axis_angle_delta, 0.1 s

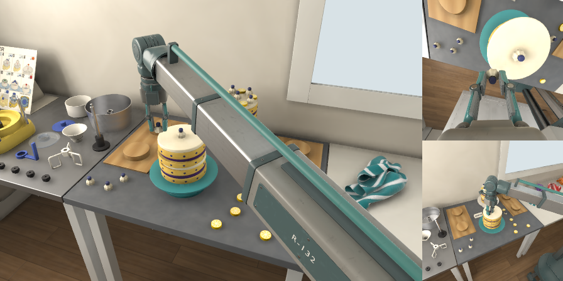R 671 -474 1031, 0 0 -100, -94 -35 0, 25. Base. Camera 240 240 1523, 29 -78 -56, -94 -34 -1

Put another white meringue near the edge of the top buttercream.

position: 0.4 -2.9 -1.1; rotation: 0.00 0.01 -1.00 1.7; gripper: 2.5
base: 0.0 0.0 0.0
